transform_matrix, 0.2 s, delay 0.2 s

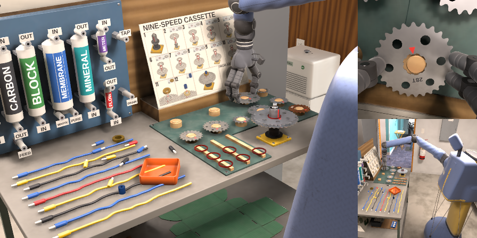R 833 -677 866, 0 1 -100, 5 100 1, 84, tips 0 -55 177, 15 52 178, -15 52 178. Camera -172 675 1521, 65 -64 -41, -72 -69 -5
matrix: -0.999 0.049 -0.001 0.833 0.049 0.999 0.006 -0.677 0.001 0.006 -1.000 0.866; gripper: 0.084; thumb: 0.000 -0.055 0.177; index: 0.015 0.052 0.178; middle: -0.015 0.052 0.178

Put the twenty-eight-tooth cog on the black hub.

matrix: -0.997 0.075 -0.001 0.813 0.075 0.997 0.004 -0.663 0.001 0.004 -1.000 0.909; gripper: 0.070; thumb: 0.000 -0.033 0.174; index: 0.015 0.034 0.176; middle: -0.015 0.035 0.176
